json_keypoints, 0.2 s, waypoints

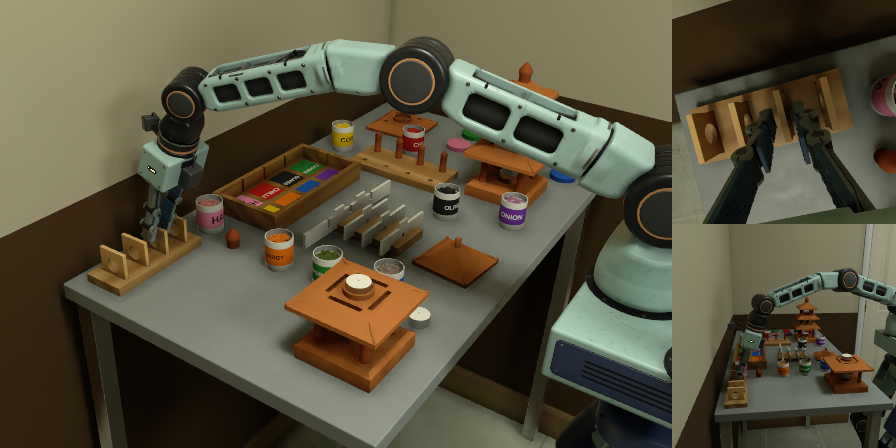R 785 195 65, 34 1 -94, 2 -100 -1, 22. Base. Camera -94 974 748, 47 -72 -51, -82 -56 4
{"arm": {"points": [744.2, 193.7, 177.6, 784.7, 216.0, 64.8, 785.4, 173.9, 64.6]}, "base": [0.0, 0.0, 0.000]}

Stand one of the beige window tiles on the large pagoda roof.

{"arm": {"points": [744.0, 193.5, 173.7, 784.9, 205.0, 61.0, 785.3, 184.9, 60.9]}, "base": [-0.1, -0.2, 0.000]}
